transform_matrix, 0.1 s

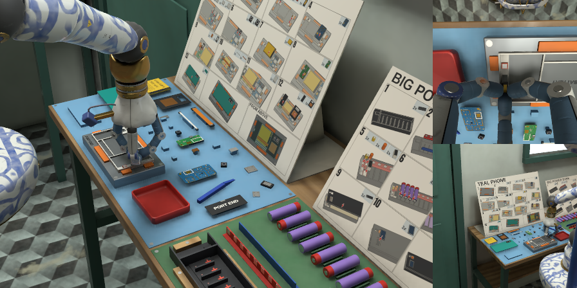R 404 -107 40, 0 -1 -100, 52 86 -1, 5, tips 0 -11 134, 9 7 134, -7 4 133. Base. Camera 40 -1073 717, 42 74 -53, 87 -49 0
matrix: -0.856 0.517 0.004 0.404 0.517 0.856 -0.008 -0.107 -0.007 -0.005 -1.000 0.040; gripper: 0.005; thumb: 0.000 -0.011 0.134; index: 0.009 0.007 0.134; middle: -0.007 0.004 0.133
base: 0.000 0.000 0.000

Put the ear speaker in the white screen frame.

matrix: -0.872 0.490 -0.003 0.402 0.490 0.872 -0.009 -0.107 -0.002 -0.009 -1.000 0.038; gripper: 0.000; thumb: 0.000 -0.008 0.132; index: 0.007 0.004 0.131; middle: -0.006 0.004 0.131
